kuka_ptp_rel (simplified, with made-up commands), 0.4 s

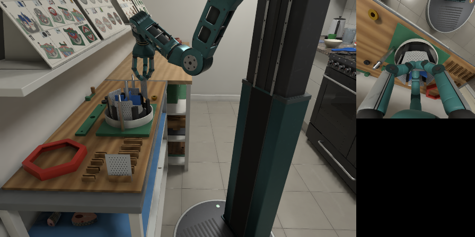R joints 56 15 106 -31 -95 -131, 266 -370 206, 5 -1 -100, 42 91 1, 0, tips 0 -6 152, 6 3 152, -10 6 152. Torso joints 836. Base. Camera 525 600 527, -35 -81 -47, -92 40 0

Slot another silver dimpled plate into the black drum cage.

PTP_REL {A1 -0.02, A2 -1.46, A3 -2.86, A4 0.12, A5 3.67, A6 2.27}
GRIP(18.1)
